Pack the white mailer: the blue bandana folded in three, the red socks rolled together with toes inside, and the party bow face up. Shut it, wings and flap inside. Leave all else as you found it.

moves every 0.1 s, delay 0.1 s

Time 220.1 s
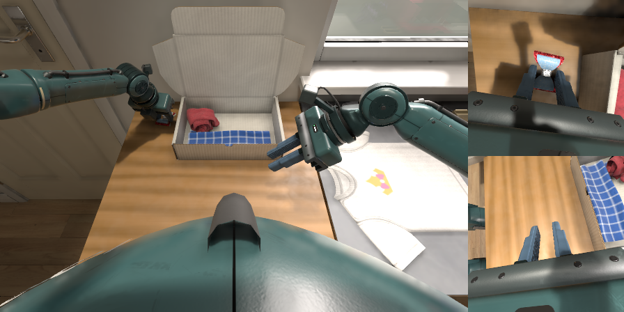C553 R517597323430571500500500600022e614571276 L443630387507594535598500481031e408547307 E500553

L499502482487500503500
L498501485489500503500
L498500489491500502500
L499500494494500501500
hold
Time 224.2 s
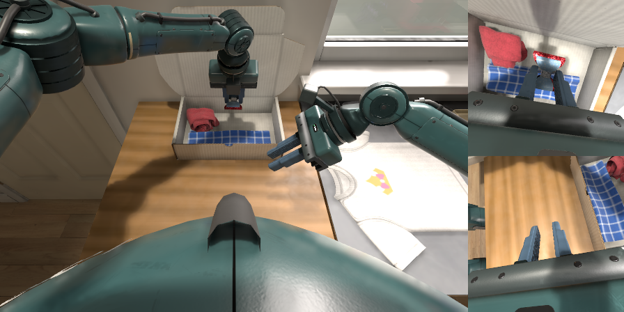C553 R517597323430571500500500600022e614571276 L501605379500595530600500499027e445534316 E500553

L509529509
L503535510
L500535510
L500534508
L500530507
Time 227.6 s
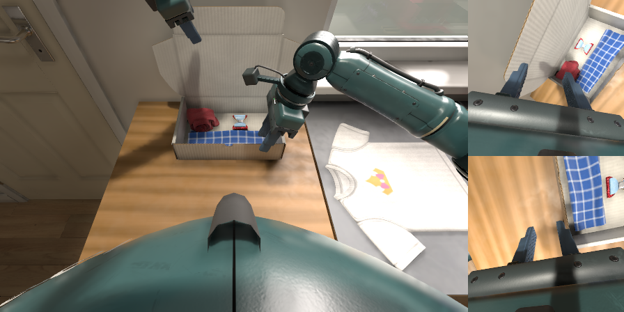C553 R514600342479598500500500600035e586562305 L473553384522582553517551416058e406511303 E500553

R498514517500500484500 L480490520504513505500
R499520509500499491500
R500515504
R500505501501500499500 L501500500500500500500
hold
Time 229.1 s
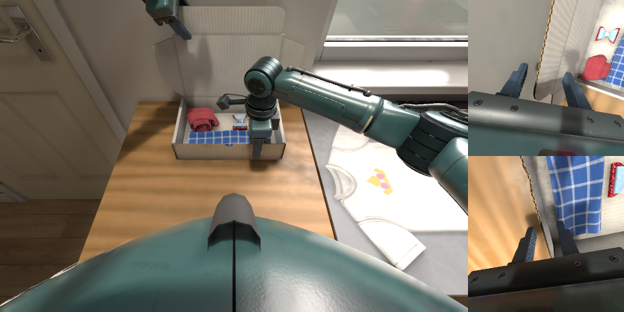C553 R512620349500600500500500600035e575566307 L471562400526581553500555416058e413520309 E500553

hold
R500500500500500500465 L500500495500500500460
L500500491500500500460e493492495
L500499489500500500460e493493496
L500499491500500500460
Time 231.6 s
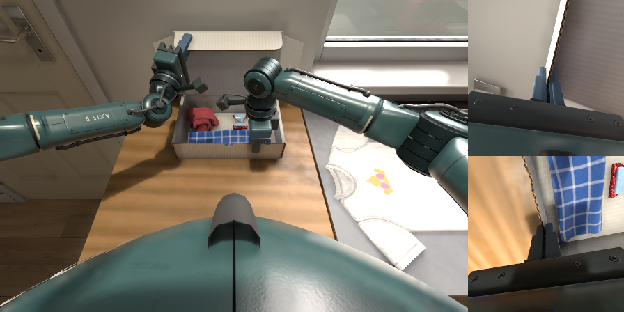C553 R512619349500600500500500600002e575565308 L471568396527464589501593537002e404564300 E500553

L498504506518498500500
L498503504510498500500
L497502502502498500500
L497500499491498499500
L496498497482498499500
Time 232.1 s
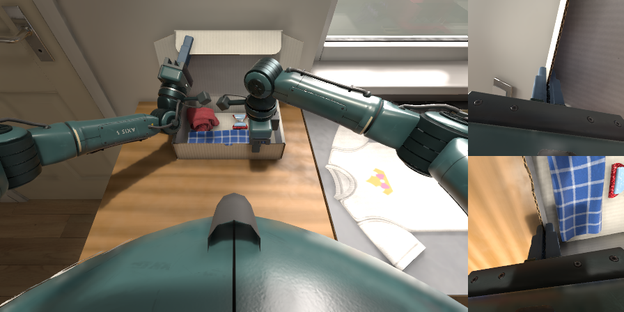C553 R512620349500600501500499600002e575566308 L471569398527448581500584554002e409567301 E500553

L497496495475498499500
L497496495472498500500
L498495494472499500500
L499495495472500499500
L500495495473500499500
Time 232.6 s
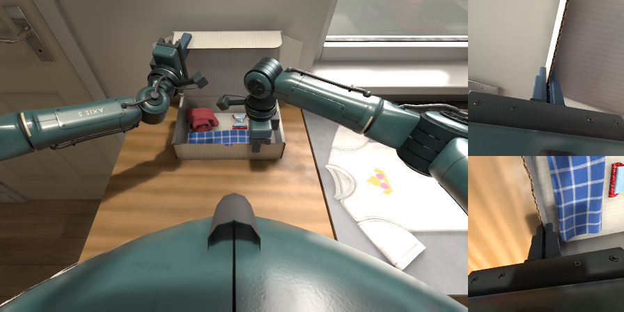C553 R512620349500600501499499600002e575566308 L471567395525492596500600509002e396556298 E500553

L500495495474500500500
L500496496476500500500
L499497498485500500500
hold
L499500500
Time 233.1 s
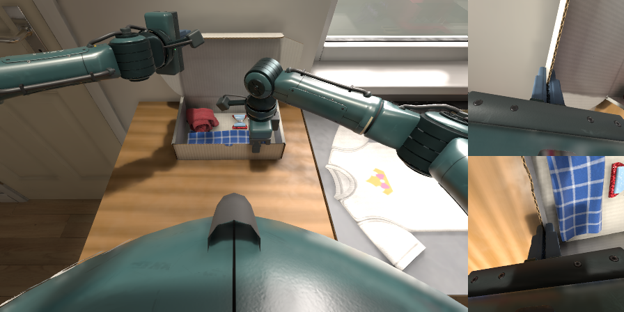C553 R512620349500600501499499600002e575566308 L471565393525529592500596471002e394541300 E500553

hold
hold
R500500500500501500540 L499500500500500500540
R500497500500501500540 L498499498500500500540
R500484500499500500540 L490496489500500500540
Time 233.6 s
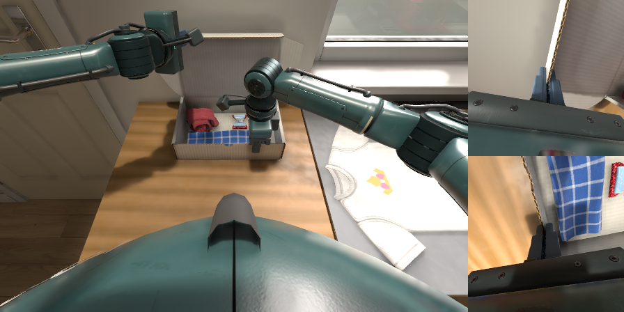C553 R512619349500600500500500600012e575565307 L470565392525529593500596471002e394541300 E500553

R501469501500500501533 L482493480500500499540
R506464506501503505500 L477493476498500498539
R514466512502506509500 L477495479495500496500
R524469521504510515500 L479498486488500492500
R530470526505512520500e540495484 L480501492480499487500
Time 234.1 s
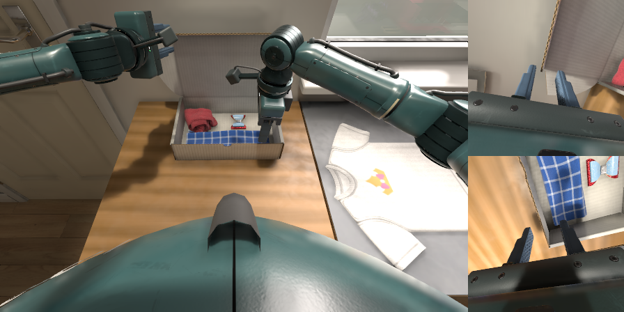C553 R518602354487599504508497600045e584560306 L459563382527535590506592462042e383538289 E500553

R533472528505513522500e539496482 L482503496475498484500
R532472528505513521500 L483504499474498482500
R532472528505513521500 L483504500472497481500e498491497
R532471528506512521500 L483504499471497481500e500499500
R533471530506513521500 L485504498471498480500e501503501
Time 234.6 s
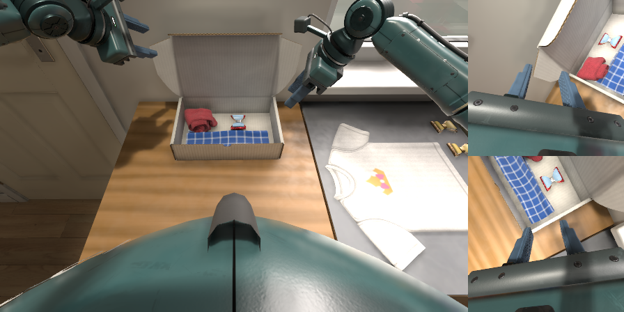C553 R536587369452586520533496594045e601560297 L449565381539563567534557425045e380532286 E500553

R532473531505512520500 L486503498471498479500e504505505
R524476533504509515500 L487503500473499481500e508506510
R513483534502506509500 L489505503476499483500e512505514
R502490536501503504500 L494510510482499487500
R498493537 L499514517489499492500
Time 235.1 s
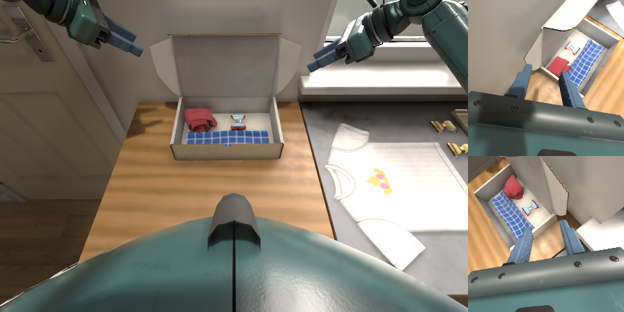C553 R546576387437571532546501589045e599557299 L443567383560571537547506412045e385534292 E500553

R498496526 L503518523494499496500
R499498511 L505521526
L505516519
L503507508
hold
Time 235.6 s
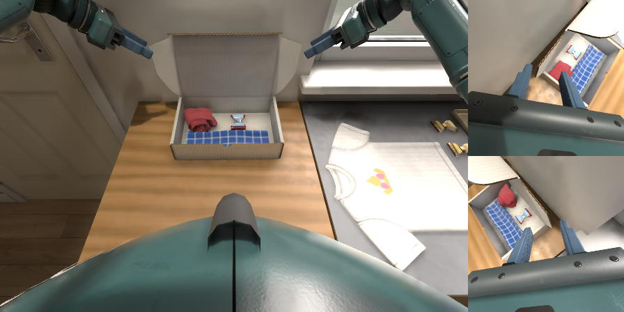C553 R545574394437571533546500589045e593554304 L445575392563571533547499412045e395538300 E500553

L499500500
R500501500
R495504501 L502505502
R487509503500499500500 L505512503
R483513505 L508515505
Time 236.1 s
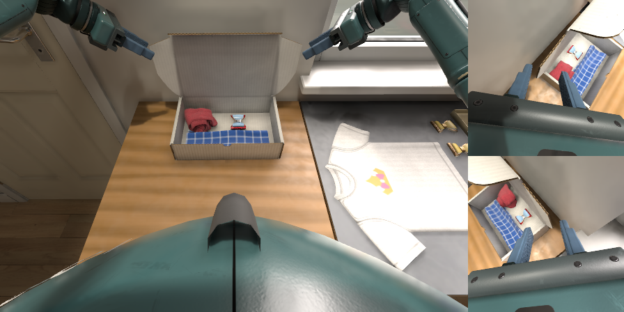C553 R543576394437571532546500589045e592555305 L446577393562571534548500412045e395539301 E500553

R483515506 L509515507500499500500
R486515506 L511514507
R486515506 L512514506
R486515507 L512513506
R486515507 L511513506
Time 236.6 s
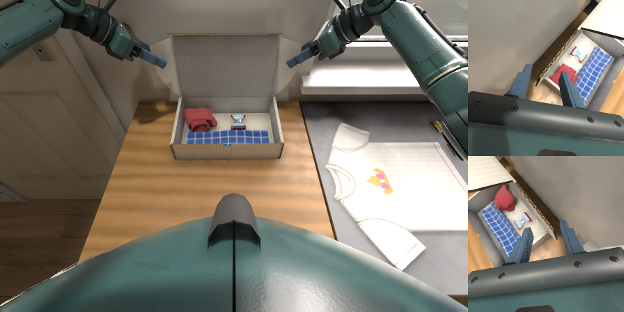C553 R535584398437571532546500589045e585557307 L451585396562571534548500412045e401543304 E500553

R490511505 L508510505
hold
hold
hold
R501500496500500500460 L500500495500500500460
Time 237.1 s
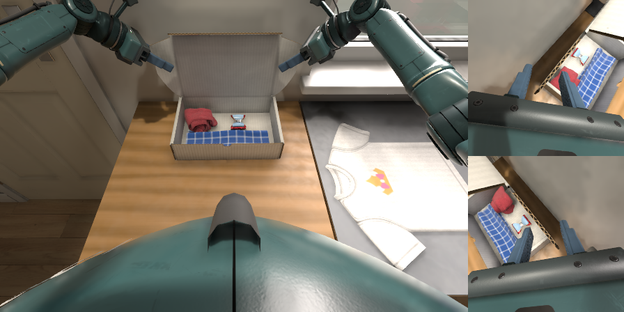C553 R532587399437571532546500589045e582558308 L454587398562571534548500413045e403544305 E500553

R500500491500500500460 L500500491500500500460e488495493
R500500489500500500460 L500500489500500500460e487496492
R500500490 L500499491500500500465
R500500494 L500500493500500500500
R500500496500501500500 L500500496500499500500
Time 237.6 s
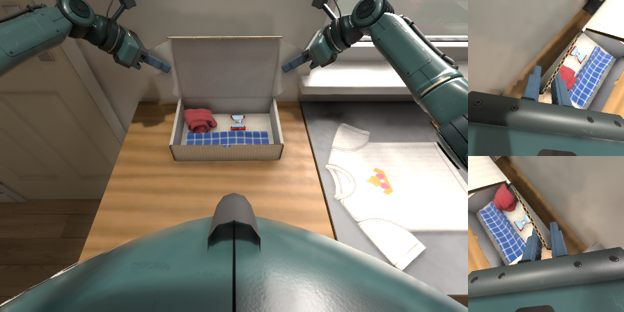C553 R532587394437571532545500589006e587561305 L454587393562571534548500412009e398543302 E500553

R500500497500506500500 L500500498500494500500
R500500497500513500500 L499500498500487500500
R500501497501519501500 L500501496501481500500
R499501495501522501500 L501501495501478500500
R499501495502522501500e516505488 L501501495501477500500
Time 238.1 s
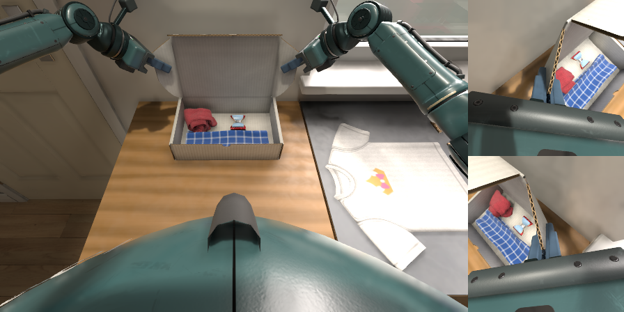C553 R531587392447570547565499576002e593564300 L455587391552570549568502426002e392540298 E500553

R498502495502521501500 L501502495501478500500
R498502495503522501500 L502502494502479499500e495488496
R498503494503522501500e502505496 L503503493502478499500e498503498
R497503494504522501500e497511496 L503503493503477499500e500515500
R496504493505524502500 L504504493504476498500
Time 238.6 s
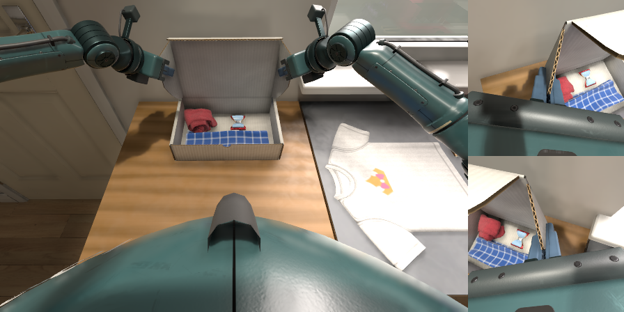C553 R529587389469565569590496544002e596568297 L457587388529565570591504459002e389538296 E500553

R496504493506526503500 L504505494505475497500
R496505493506525503500 L504505494505475497500
R496505494506523504500 L504505494506476496500
R496505495506520504500 L503505495505479496500
R497505495506517503500 L503505495505483497500
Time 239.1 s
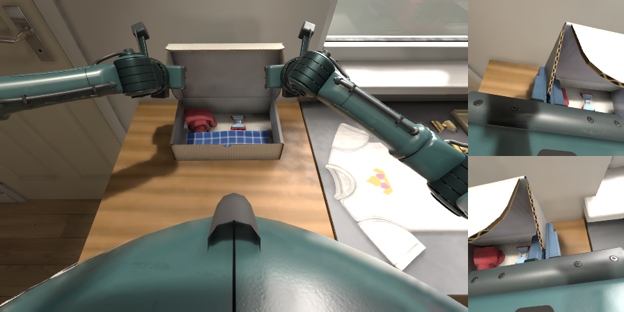C553 R527588385498554584600500502002e587578296 L459588384499554584600500501002e395548300 E500553

R499507492510510502500 L501507493509490498500
R500510488515504501500 L500510489514496499500e500516496
R501512486517501500500 L499513486516498500500e498518493
R501513487517501500500 L499514486517499500500e499521492
R501513488517501500500 L499514488516499501500
